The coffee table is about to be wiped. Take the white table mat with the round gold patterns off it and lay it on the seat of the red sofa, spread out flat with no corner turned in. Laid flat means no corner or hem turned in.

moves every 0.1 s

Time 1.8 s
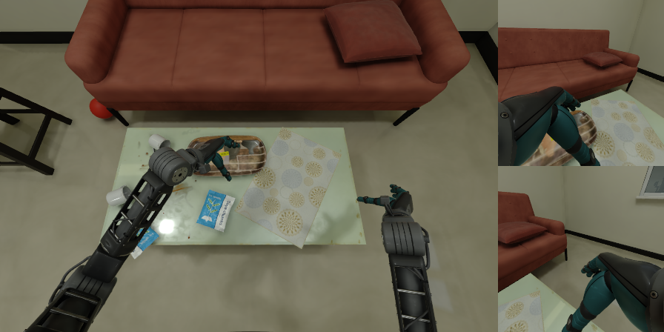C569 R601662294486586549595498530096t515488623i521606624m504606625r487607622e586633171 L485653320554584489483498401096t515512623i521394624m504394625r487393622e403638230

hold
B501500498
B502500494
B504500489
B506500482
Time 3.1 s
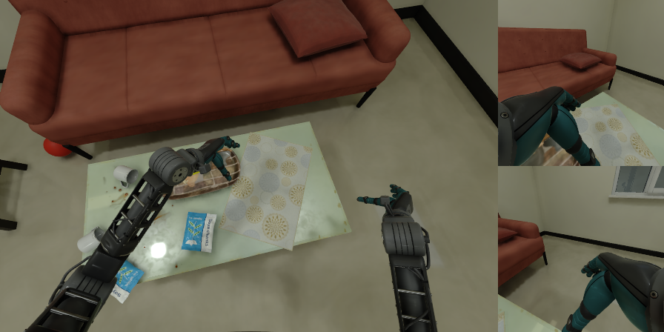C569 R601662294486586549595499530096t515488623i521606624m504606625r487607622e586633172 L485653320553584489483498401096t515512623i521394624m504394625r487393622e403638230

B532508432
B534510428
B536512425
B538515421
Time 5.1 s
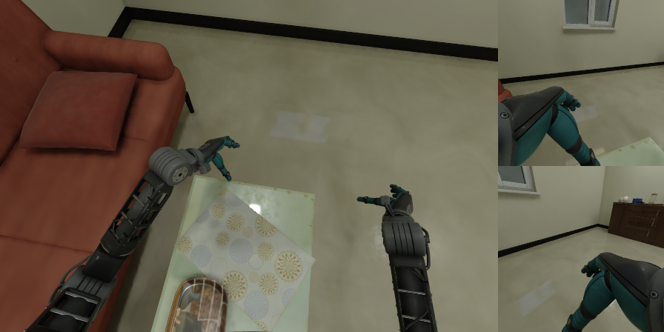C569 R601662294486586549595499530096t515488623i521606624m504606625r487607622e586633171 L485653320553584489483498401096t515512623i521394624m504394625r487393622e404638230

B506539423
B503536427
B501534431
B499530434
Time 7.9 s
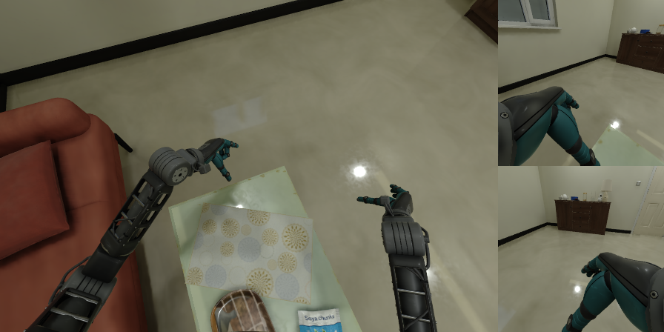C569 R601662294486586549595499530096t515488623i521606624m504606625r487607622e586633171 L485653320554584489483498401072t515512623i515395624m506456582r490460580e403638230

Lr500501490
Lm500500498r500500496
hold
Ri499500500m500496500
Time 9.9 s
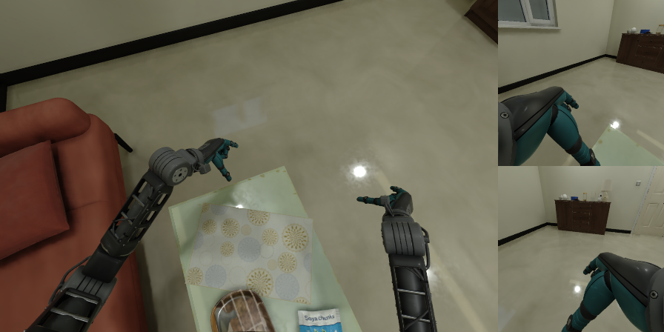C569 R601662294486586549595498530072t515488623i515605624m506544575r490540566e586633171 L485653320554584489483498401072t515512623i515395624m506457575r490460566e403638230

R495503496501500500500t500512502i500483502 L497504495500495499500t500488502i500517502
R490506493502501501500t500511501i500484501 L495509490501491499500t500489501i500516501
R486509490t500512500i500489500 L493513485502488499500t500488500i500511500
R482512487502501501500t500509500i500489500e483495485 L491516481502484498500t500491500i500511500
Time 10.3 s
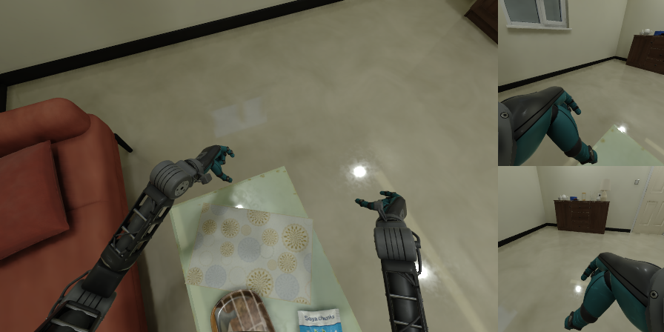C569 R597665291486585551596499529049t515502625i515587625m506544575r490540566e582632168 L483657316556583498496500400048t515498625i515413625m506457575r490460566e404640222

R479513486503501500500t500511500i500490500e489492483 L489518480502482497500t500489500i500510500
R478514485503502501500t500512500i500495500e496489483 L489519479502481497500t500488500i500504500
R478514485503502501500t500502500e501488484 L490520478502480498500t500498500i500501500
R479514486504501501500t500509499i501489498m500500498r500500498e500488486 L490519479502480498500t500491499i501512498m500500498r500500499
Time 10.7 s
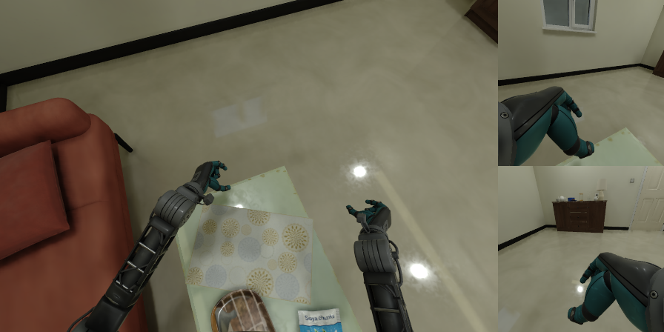C569 R588670285486582555596499527036t515511625i515580626m506544575r490540566e579628162 L478664308557581515523502403035t515489625i515420626m506457575r490460566e409642202

R479515486504501501500t500502500i500498500m500500499r500500499e494490486 L490519479502480498500t500498500i500502500m500500499r500500499
R478515485503501501500t500503500e493491487 L489519479502480498500t500497500r501500500
R478515485503501501500t500501500m500500501r500500501e497491490 L489520478502480498500t500499500m500500501r500500501e533491454
R479514486503501501500e502491492 L490520479501480498500e528489460
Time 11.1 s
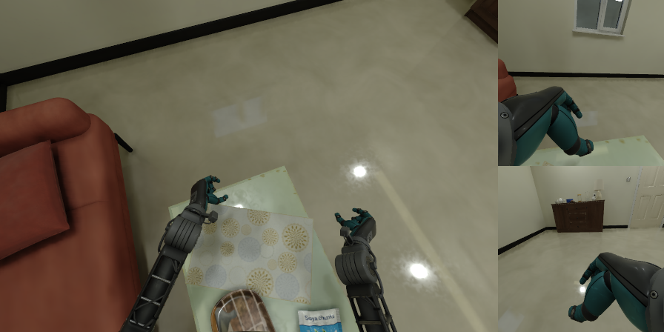C569 R581675280486580558597498525031t515515625i515577625m506544574r490540565e577624157 L474671302554579531546503411031t515485625i515423626m506457574r491460566e422641182

R479514486503502501500e503492493 L491520480502480498500e527487465
R478514486503502501500e497494493 L490519480502480498500e530486467
R478515485503501501500e497495494 L490520479502480498500e531486470
R477516485503501501500e499496496 L489520478502480498500e531485474
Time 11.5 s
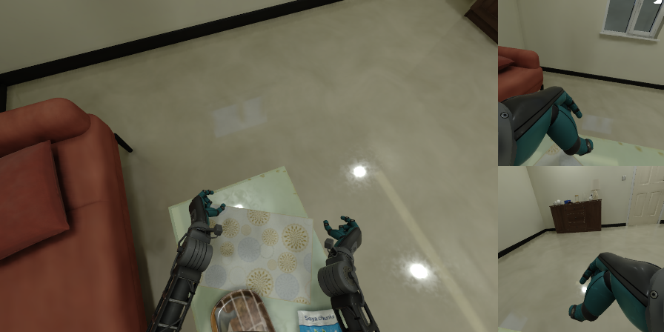C569 R571682274486577563597499523030t515516624i515577626m506544574r490540566e577622154 L469680293544576548571503430029t515484624i515422626m506457574r490460567e433635168

R477516485504501501500e498497497 L490521478502481498500e527486479
R476518484503501501500e502499500 L489522478502482498500e516488484
R474522483503501501500e500501501 L488525477501484498500e503492489
R472526482502501501500e497504503 L486527475501485498500e490495493
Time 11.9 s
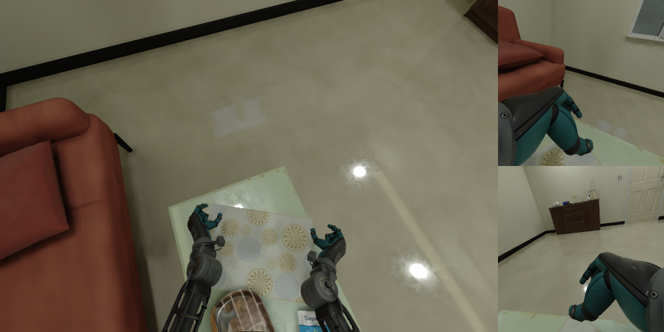C569 R561689267487574566598498521030t515516624i515577626m506544574r490540566e577621154 L464689284534574559586502449029t515484624i515422626m506457574r490460567e439630161

R470528481502501501500e499507507 L485529474501487499500e481498497
R472527482502501501500e500508508 L485527476501489499500e475501501
R477523485 L487523480501491499500e474502505
R484517489 L491516486501493499500e480502506
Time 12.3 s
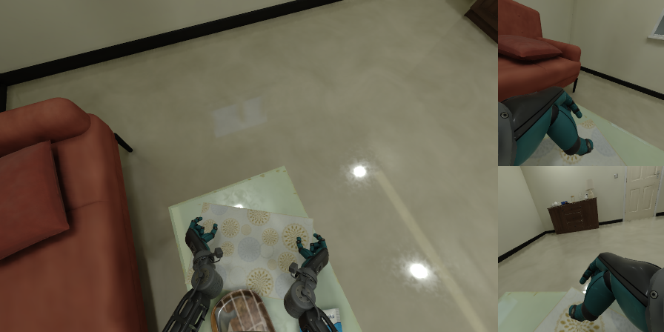C569 R551699261487572568598499520030t515516624i515577626m506544574r490540566e575624156 L459699275526572564592501462029t515484624i515422626m506457574r490460567e431630161

R488511493 L494511490500495500500e487502504
R494506497 L498506495
R499502499500500500500 L500502498
R501500500
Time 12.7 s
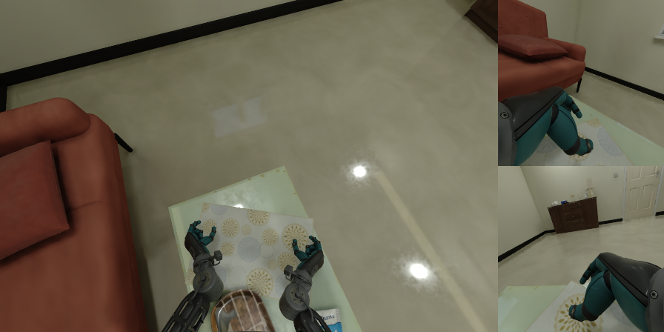C569 R549701259487572568598499520030t515516624i515577626m506544574r490540566e573625156 L457701273524572565594501465029t515484624i515422626m506457574r490460567e427630162

hold
hold
R501504505e506505507 L501504505e494505509
R502509510e506509512 L502509510e488511518
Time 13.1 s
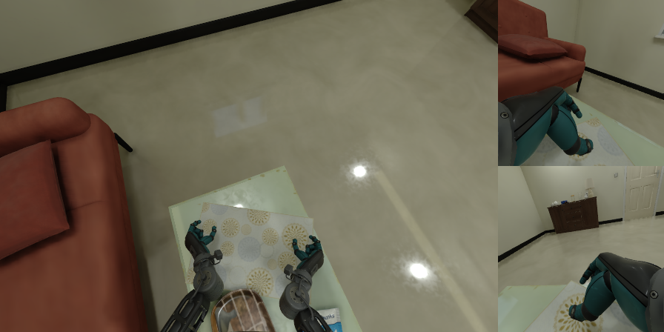C569 R549702259487572568598499520030t515516624i515577626m506544574r490540566e574625157 L458702274524572565594501465029t515484624i515422626m506457574r490460567e427631163

R504516520e505515520 L504516520e485517530
R505521526e502518524 L504521526e492519533
R506524526e500518525 L503525526e502517531
R505524521e497516522 L503525521
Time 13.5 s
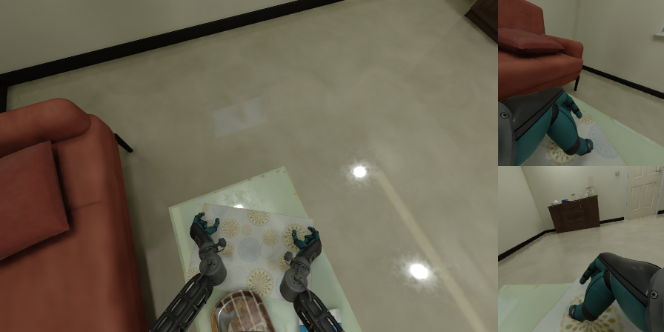C569 R551711269487572568598499520030t515516624i515577626m506544574r490540566e575632166 L459711284524572565594501465029t515484624i515422626m506457574r490460567e424638175

R503524512 L503525511
R501523505 L501523504
R500517501 L500518501
R500514499 L500517499
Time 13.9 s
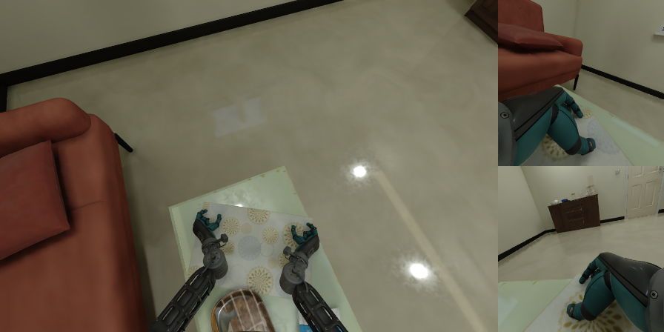C569 R551717272488571569598498519029t520517624i517577625m506544574r490540566e574636171 L460716286523571566594502465029t520484624i518424625m506457574r490460567e426641180

R500514499t495499500 Lt494500500
R500513500t492499500 L501515499t492500500
Rt490499500i496501500 Lt490500500i496498501
Rt488499500i495501500 Lt489500500
Rt487499500i494501500 Lt487500500i495497501
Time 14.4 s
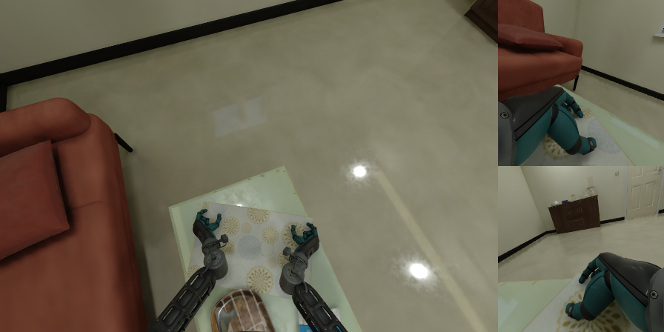C569 R551717272488571570598498519029t521517624i518577625m506544574r490540566e574636171 L460716286523570567594503465029t521484624i518424625m506457574r490460567e426641181

R499510500t492504500i496497500 L501513499t492495500i496502500
R499508499t493504500 L502508499t493496500i496503500
R498507499t494504500i498496500 L503507499t494495500i497503500
R497507499498500501500 L504507498
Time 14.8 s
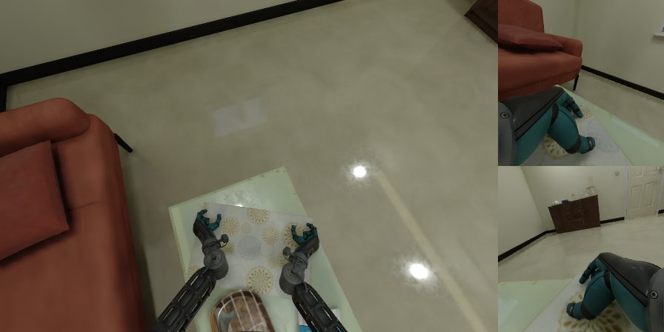C569 R551716272488571569598498519028t520518624i517578625m506544574r490540566e574636171 L460716286523571566594502465027t520482625i517423625m506457574r490460567e426641180

R496507499t495504500 L504507497t495495500
R496507499t495500500i498500500 L504507498t495500500i498500500
R495507500t496515497i500484498m500500498r500500499 L504508498t497485497i500516497m500500499r500500498
R495507499t498529491i502469492m500500497r500500497 L505508497t499471491i502532491m500500497r500500497
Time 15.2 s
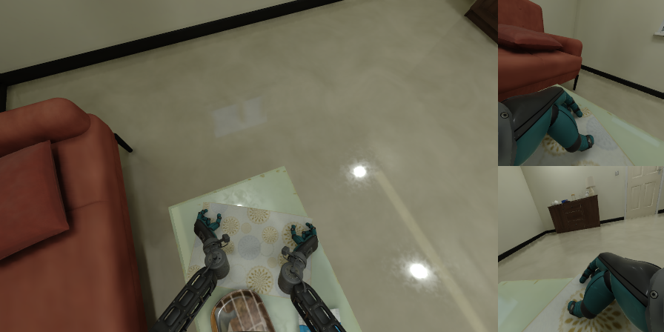C569 R550716273488571569598498519021t520524624i517575625m506544573r490540566e573636171 L461716286523571566594502465020t519475624i517425625m506457574r490460566e427641180

R495507500t500539485i504458485 L505507497t500461484i504543484
R496506498t501534485i504466485m500500497r500500497 L504506496t501467485i504534485m500500497r500500497
R498503497t500525488i503479490m500500497r500500497 L503504496t500474488i503521491m500500497r500500497
R497504497t500525488m500500497 L503503497m500500497
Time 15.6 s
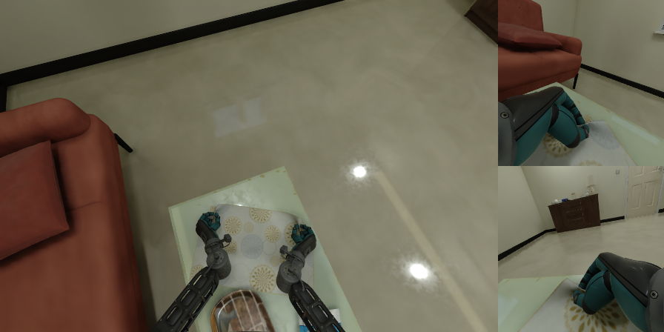C569 R549717273487571569598499519000t519540620i517555620m506544570r490540562e572637172 L463717286524572566594501465000t520461620i518445620m506457570r490460562e428641180

R496504497t500526487i504477489m500500497r500500497 L503504496t500473486i504523489m500500497r500500497
R496504498t501527487i504475488m500500497r500500497 L504504497t500471485i504525487m500500497
R495504499t501528486i504474487m500500497 L504504497t501470484i505526486m500500497r500499497
R495503499t501529485i505473486m500500497r500501497 L504504497t501469484i505527486m500500497r500499497
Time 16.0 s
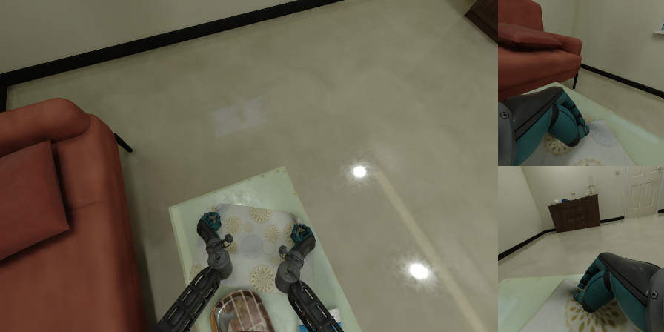C569 R548717273488571569598498519000t519541621i517556622m506544566r490540558e571637172 L464716286524572566594501465000t519460621i517445622m506456566r490459559e429641180

R495504499t501530484i505471484m500500497 L504504497i505528485m500500497
R495504498 L504504496t502468483m500499498r500499498
R495504498m500501498r500501499 Lt502467482i506529483m500499498
Rt502531483i506470483 L503503496i506530483r500499499
